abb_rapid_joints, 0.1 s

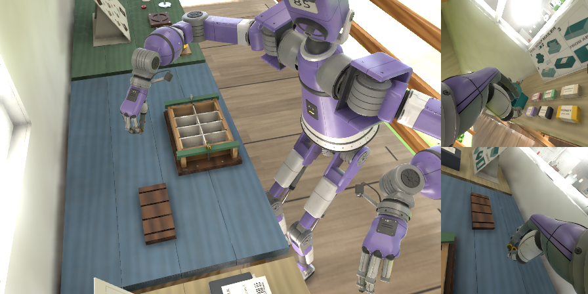R joints 98 66 -75 99 83 -54 1, 552 -273 137, 2 0 -100, 85 52 2, 8, tips 16 36 124, 23 57 126, 6 60 126, -10 37 62. L joints 119 116 -98 132 23 -50 59, 401 527 225, 40 40 -82, -81 -27 -52, 22, tips 15 -28 124, 23 -65 125, 7 -66 125, -10 -40 66. Torso joints 455. Base. Camera 848 666 946, -40 -61 -69, -83 55 0
T_ROB_R: MoveAbsJ [98.4,66.1,-75.0,98.9,83.0,-54.4,0.7], vmax, fine, tool0;
T_ROB_R: g_MoveTo 7.9;
T_ROB_R: Set_thumb [15.8,35.7,124.4];
T_ROB_R: Set_index [23.4,56.9,125.5];
T_ROB_R: Set_middle [6.1,60.2,125.5];
T_ROB_R: Set_ring [-9.7,37.3,61.8];
T_ROB_L: MoveAbsJ [118.7,115.7,-97.8,131.7,22.7,-50.2,59.0], vmax, fine, tool0;
T_ROB_L: g_MoveTo 22.0;
T_ROB_L: Set_thumb [15.1,-28.4,123.9];
T_ROB_L: Set_index [23.3,-65.2,125.4];
T_ROB_L: Set_middle [6.9,-65.6,125.3];
T_ROB_L: Set_ring [-10.1,-40.4,65.8];
Set_torso [455.3];
Set_base [0.0,0.0,0.0];

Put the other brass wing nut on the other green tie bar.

T_ROB_R: MoveAbsJ [95.9,76.2,-73.4,107.7,87.2,-52.8,-3.1], vmax, fine, tool0;
T_ROB_R: g_MoveTo 0.0;
T_ROB_R: Set_thumb [16.2,45.9,121.0];
T_ROB_R: Set_index [22.8,53.6,124.1];
T_ROB_R: Set_middle [6.4,53.3,122.6];
T_ROB_R: Set_ring [-9.8,37.3,61.8];
T_ROB_L: MoveAbsJ [118.7,115.7,-97.8,131.7,22.8,-50.2,58.9], vmax, fine, tool0;
T_ROB_L: g_MoveTo 22.4;
T_ROB_L: Set_thumb [15.0,-28.5,123.9];
T_ROB_L: Set_ring [-10.1,-39.7,65.3];
Set_base [-0.3,-0.1,0.0];
